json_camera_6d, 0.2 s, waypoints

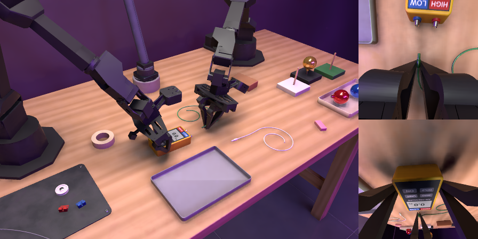R -49 64 826, 35 60 72, -52 -52 68, 59. L 86 16 883, -15 89 44, -54 -44 71, 5. Camera 564, 0 -80 -60
{"right": {"position": [-0.049, 0.064, 0.826], "rotation": [-0.782, 0.609, -0.131, -0.516, -0.515, 0.684], "gripper": 0.059}, "left": {"position": [0.086, 0.016, 0.883], "rotation": [-0.827, 0.127, -0.547, -0.541, -0.443, 0.715], "gripper": 0.005}}

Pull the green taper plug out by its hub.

{"right": {"position": [-0.048, 0.064, 0.826], "rotation": [-0.782, 0.610, -0.130, -0.516, -0.515, 0.684], "gripper": 0.049}, "left": {"position": [0.080, 0.012, 0.886], "rotation": [-0.823, 0.113, -0.557, -0.536, -0.482, 0.693], "gripper": 0.000}}
